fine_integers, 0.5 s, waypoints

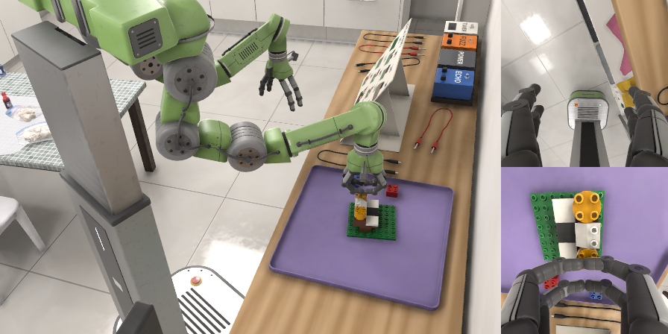R 426 -421 71, 3 1 -100, -59 81 -1, 0, tips 18 -8 125, 18 6 126, -18 7 128, -18 -7 128. L 580 53 107, 0 0 -100, 0 -100 0, 126, tips 18 74 147, 18 -74 147, -18 -74 147, -18 74 147. Base. Camera -465 -1054 1068, 48 60 -64, 73 -67 -9
42631,-42118,7112,-9586,29532,23,0,1850,-796,12483,1842,594,12555,-1842,718,12820,-1842,-706,12833,57956,5255,10720,31410,9,-20,12610,1842,7401,14657,1842,-7409,14653,-1842,-7409,14653,-1842,7409,14653,0,0,0

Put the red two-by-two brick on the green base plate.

48494,-43024,8360,-9531,29445,223,4064,1851,-2831,13197,1842,2772,13064,-1842,2755,13031,-1842,-2761,13037,58003,5102,10729,31420,-5,-20,12610,1842,7401,14657,1842,-7410,14652,-1842,-7410,14652,-1842,7409,14653,-18,-9,-4
